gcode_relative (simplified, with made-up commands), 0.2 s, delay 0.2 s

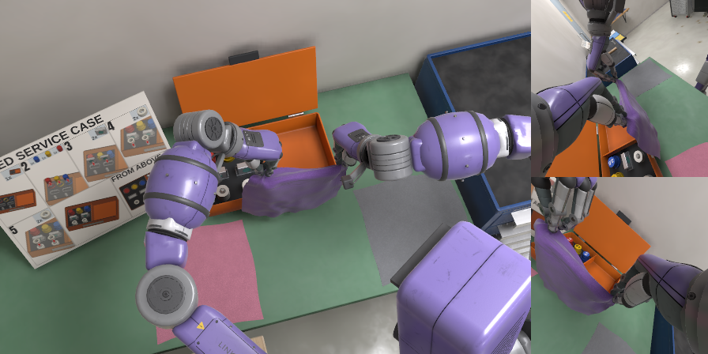R 499 -70 239, 2 0 -100, 100 4 2, 0, tips 14 39 125, 24 48 125, 6 48 126, -10 43 56. L 528 99 268, 0 -2 -100, 13 99 -2, 0, tips 15 -40 126, 21 -52 126, 3 -49 127, -13 -47 122. Base. Camera 69 255 1300, 39 -13 -91, -38 -93 -3

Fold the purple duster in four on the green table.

G4 P0
